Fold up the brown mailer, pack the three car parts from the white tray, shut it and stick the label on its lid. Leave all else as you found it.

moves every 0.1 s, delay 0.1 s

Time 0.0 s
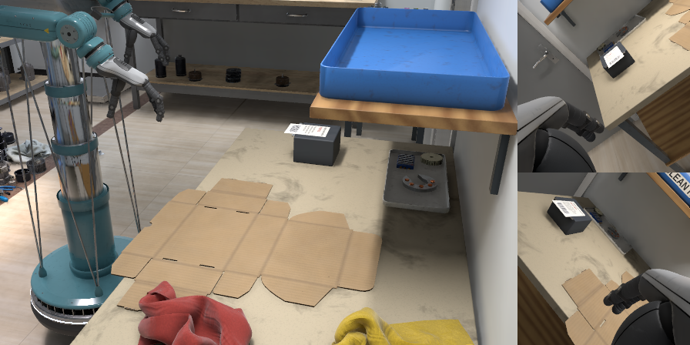C526 R427606551500600500600500492096t515488623i521606624m504606625e333546566 L415599647500600500400500508096t515512623i521394624m504394625e368557719

hold
Le506499502
Le516497504
Le524495506
Le523495505
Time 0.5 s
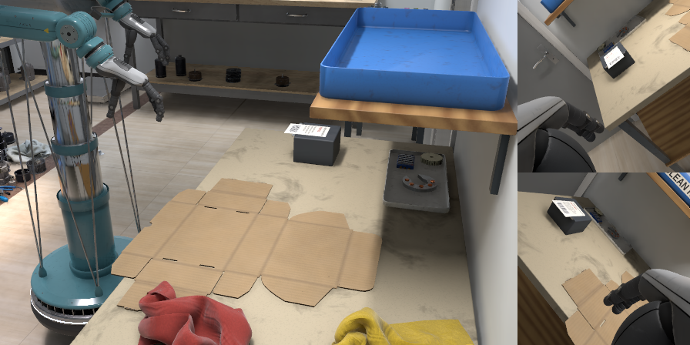C526 R427606551500600500600500492096t515488623i521606624m504606625e333546566 L415599647500600500400500508096t515512623i521394624m504394625e371556720

hold
hold
hold
B500498499
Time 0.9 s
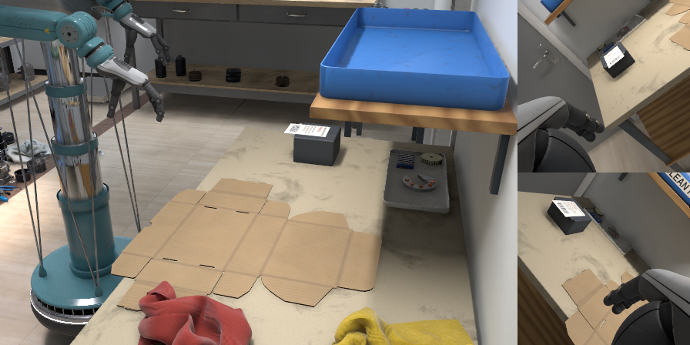C526 R427606551500600500600500492096t515488623i521606624m504606625e333546566 L415599647500600500400500508096t515512623i521394624m504394625e377555721

B501491498
B503481495
B504470492
B505460490
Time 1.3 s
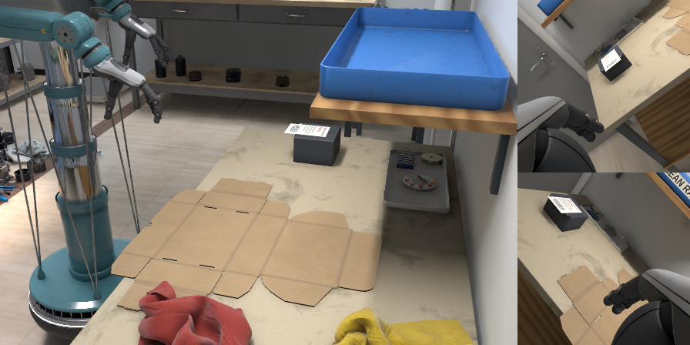C526 R426606545500600499600500491096t515488623i521606624m504606625e333546562 L415599641500600500400500509096t515512623i521394624m504394625e378555717

B506452488
B507446486
B507441484
B507437483
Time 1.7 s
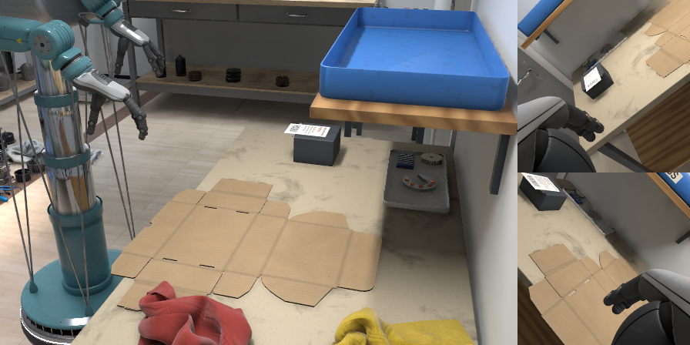C526 R422606520500600500599500487096t515488623i521606624m504606625e330546542 L415599616500600500401500513096t515512623i521394624m504394625e380555696

B508435483
B508434483
B508434483
B508437484
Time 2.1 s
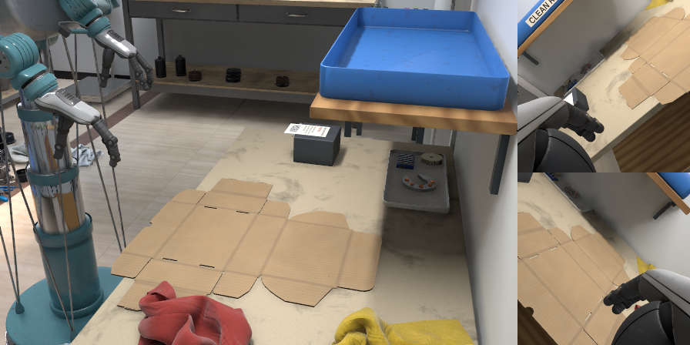C526 R415606487500600500598500482096t515488623i521606624m504606625e324546514 L413599583500600500402500518096t515512623i521394624m504394625e383555665

B507441485
B506446486
B506453487
B505462489
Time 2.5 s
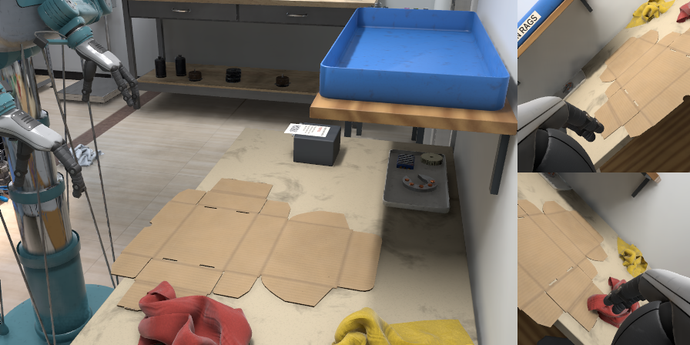C526 R407606458500600500597500477096t515488623i521606624m504606625e318546489 L410599554500600500403500522096t515512623i521394624m504394625e384555637

B504471492
B503480495
B501490498
hold
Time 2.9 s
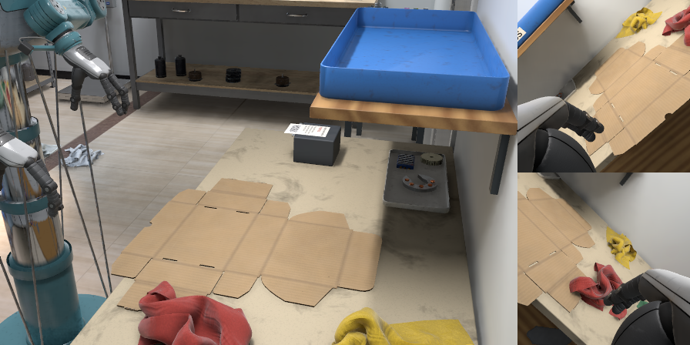C526 R403606445500600500597500475096t515488623i521606624m504606625e314546476 L408599541500600500403500525096t515512623i521394624m504394625e384555622

hold
hold
hold
hold
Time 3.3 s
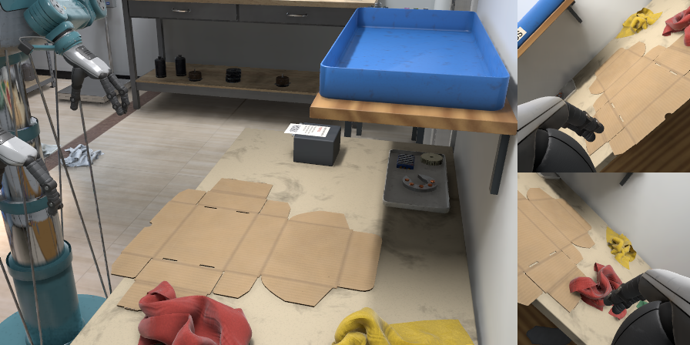C526 R403606446500600500597500475096t515488623i521606624m504606625e314546475 L408599542500600500403500525096t515512623i521394624m504394625e383555622

hold
hold
R500497501501500499500 L502498501499500500500
R503486500509502496500 L511491501494500500500
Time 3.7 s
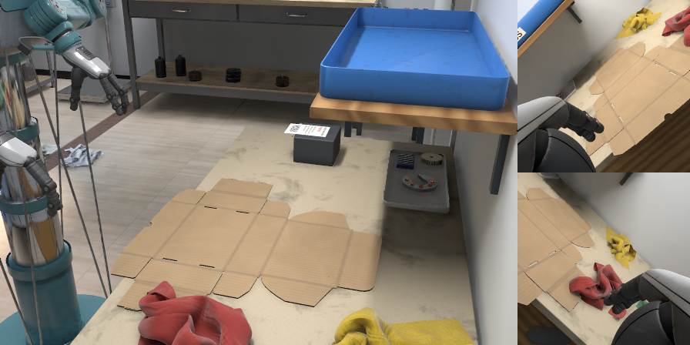C526 R403606445500600500597500475096t515488623i521606624m504606625e314546475 L408599542500600500403500525096t515512623i521394624m504394625e383555622

R505471500518505493500 L523482501488500500500
R508455502527508489500 L535472503481500500500
R510445504534510485500 L545465504477500500500
R510440504537511484500 L549462504475500500500e523489535
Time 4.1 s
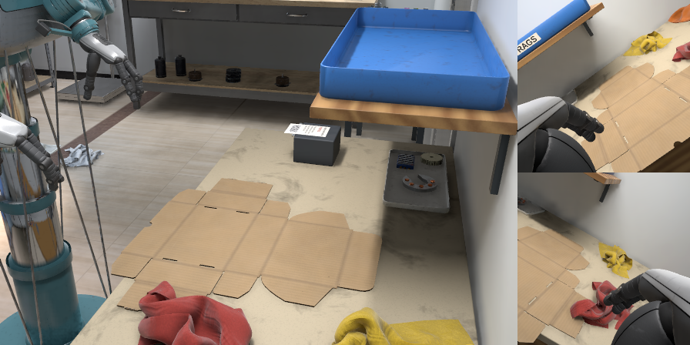C526 R407592447514595529594497466096t515488623i521606624m504606625e313543471 L419590542500598479403505524096t515512623i521394624m504394625e387554629

R511440504538510484500 L549462503476500500500
R514443504535509485500 L549462503479500500500
R518447504529508488500 L550462503483500501500
R525451504520506492500 L550462503489499501500e530481507
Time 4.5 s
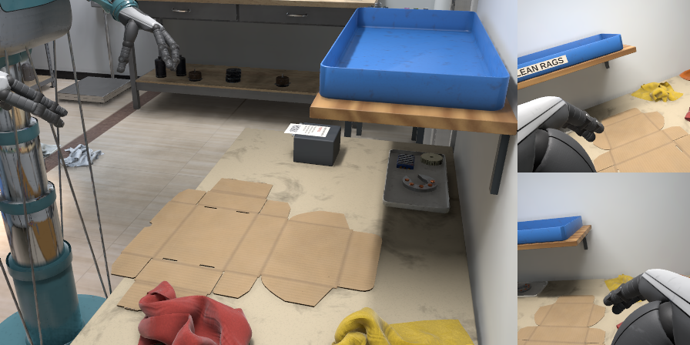C526 R413566450538564567588498452096t515488623i521606624m504606625e314543470 L440573542500586449403512521096t515512623i521394624m504394625e396549641

R533455504512504496500 L550462502495499502500
R540460502502501501500 L550462501500499503500
R546465501493498505500e540484472 L550462501505499503500
R553469500484496510500e551475467 L549462501509498503500
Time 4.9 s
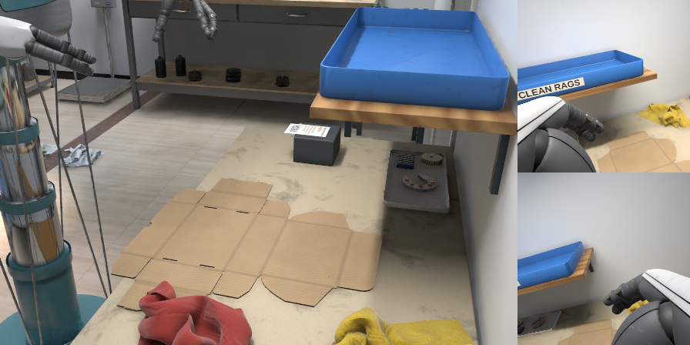C526 R428547452542554573586502448096t515488623i521606624m504606625e323541465 L461557543498583445402510519096t515512623i521394624m504394625e410540642

R558474500477494513500 L549462501512498503500
R559477499473493514500 L547464501513498504500
R558480498472493514500e576465493 L545465500513498504500
R551482499474494513500e573470507 L539469500511499503500
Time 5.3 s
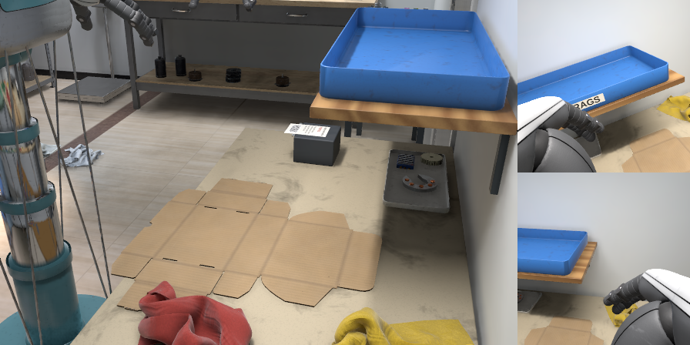C526 R451537451524581553590503456096t515488623i521606624m504606625e348528452 L482542544494591459402501518096t515512623i521394624m504394625e426524632

R544485501478495511500 L533474501510499502500
R529490501485496508500 L521483501506499501500
R512496501493498503500 L508492500
hold
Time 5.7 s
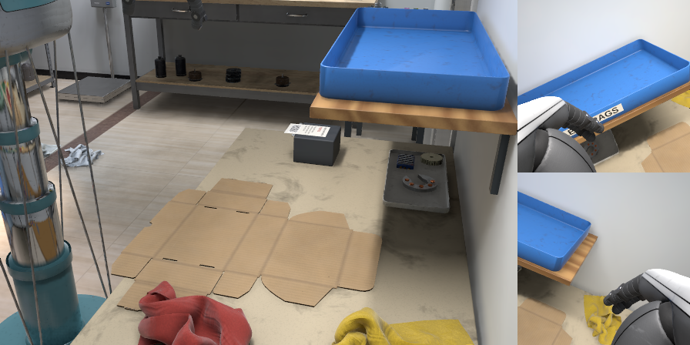C526 R466532450508595531592505461096t515488623i521606624m504606625e373516456 L493532545491595470401496517096t515512623i521394624m504394625e434510621

hold
L500501500
L501501500501500500500
hold
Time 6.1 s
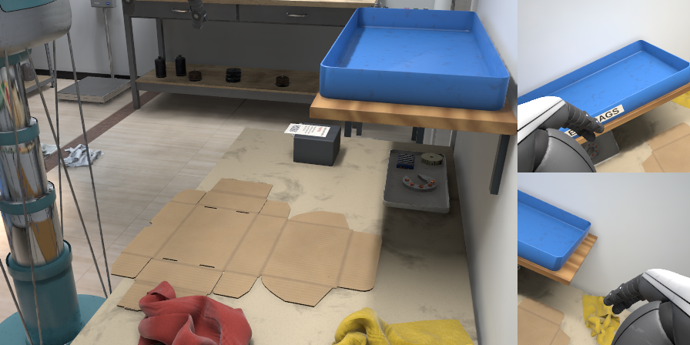C526 R466532451509595530592504461096t515488623i521606624m504606625e374516456 L493532545491595470401496517096t515512623i521394624m504394625e434510621

R501500500 L500500500500500500500
hold
hold
R500500501 L500500500
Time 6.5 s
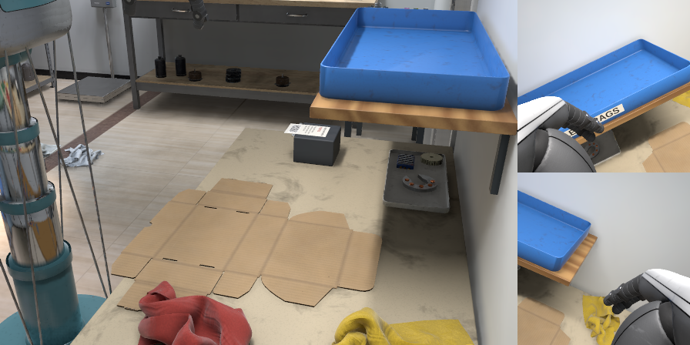C526 R466532451509595530592504461096t515488623i521606624m504606625e374515456 L493532545491595470401496517096t515512623i521394624m504394625e434509621

R500501501 L500501500
R500504500 L500504500
R500507500e501508501 L500507500e499509498
R500511500e502513501 L500511500e499515497
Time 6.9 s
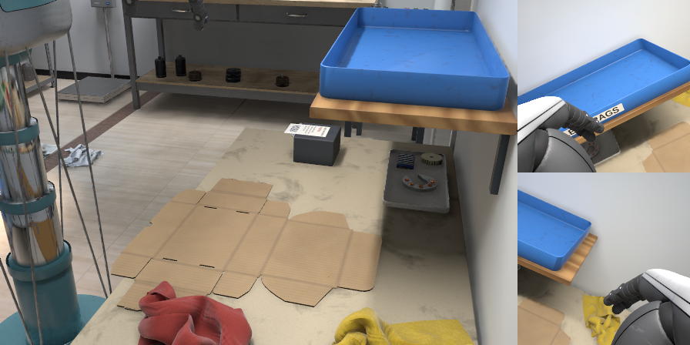C526 R466533451509595530592504461096t515488623i521606624m504606625e374516456 L493533545491595470401496517096t515512623i521394624m504394625e434510621

R500514500e502516501 L500514500e499519497
R500516500e501517500 L501516500e499520497
R500520500e501520500 L500520500e499523497
R500523500e501522501 L500523500e499525498
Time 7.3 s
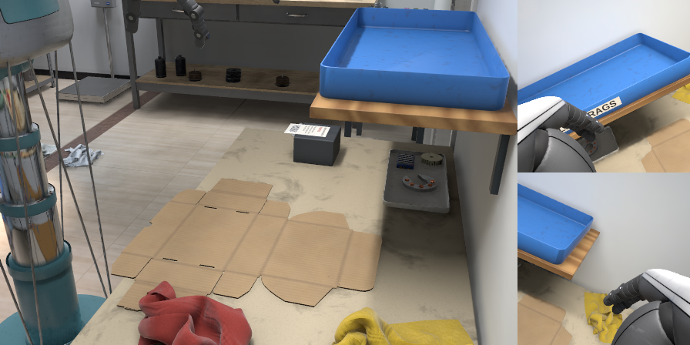C526 R466540451509595530592504461096t515488623i521606624m504606625e374522457 L493540545491595470401496517096t515512623i521394624m504394625e433517620

R500525500e500523501 L500524499e499525498
R500523500e500522500 L500523499e499524498
R500521500e501521500 L500521500e500523499
R500519500e502520500 L500519500e500522499
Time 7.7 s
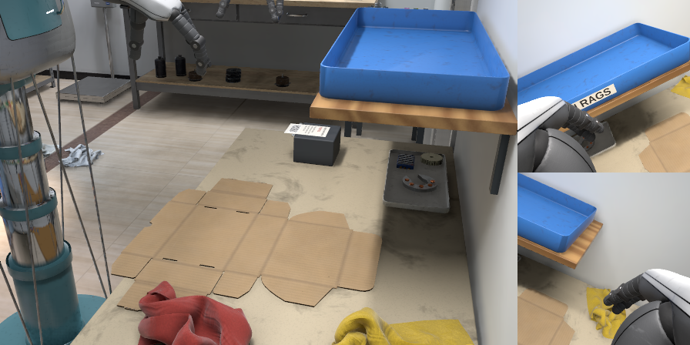C526 R466550451509595530592504461096t515488623i521606624m504606625e374532457 L493550545491595470401496517096t515512623i521394624m504394625e433528619

R500520500e501520500 L500520500e500522499
R500519500e501520499 L500519500e500522499
R500520500e501521499 L500520500e501523499
R500521500e501522499 L500521500e501524499
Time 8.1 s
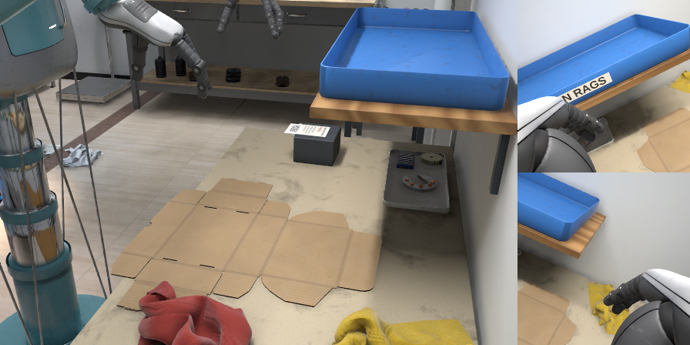C526 R466558451509595530592504461096t515488623i521606624m504606625e375541457 L493558545491595470401496517096t515512623i521394624m504394625e433537618

R500522500e501522499 L500523500e501524499
R500521500500500501500e501521499 L500521500e501523499
R500520500e502521499 L500520500e501523499
R500521500e501523499 L500521500e501524499
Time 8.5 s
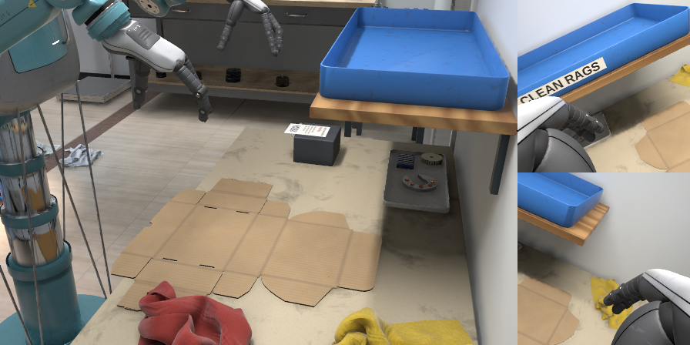C526 R466568451508595530592504461096t515488623i521606624m504606625e375550457 L493567545491595470401496517096t515512623i521394624m504394625e433547618

R500521500e501523499 L500522500e501524499
R500521500e501523499 L500521500e501523499
R500520500e501522499 L500520500e502523499
R500520500e501522498 L500520500e502523499
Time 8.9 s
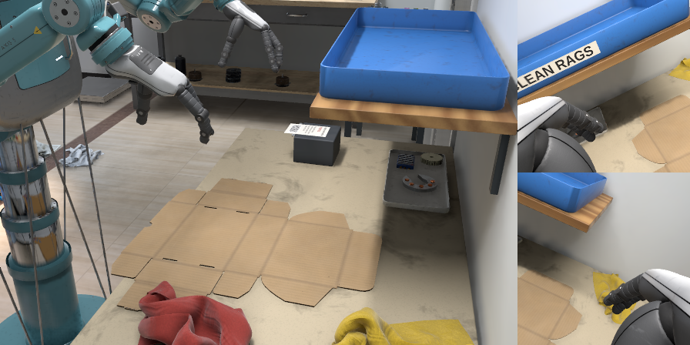C526 R466576451508595530592504461096t515488623i521606624m504606625e375560456 L493577545491595470401496517096t515512623i521394624m504394625e433558618

R501522500e500523498 L501522500e502524499
R501522500e501524499 L501522500e502525498
R500521500e501524499 L500521500e502525498
R500521500e500524498 L499521500e502525499
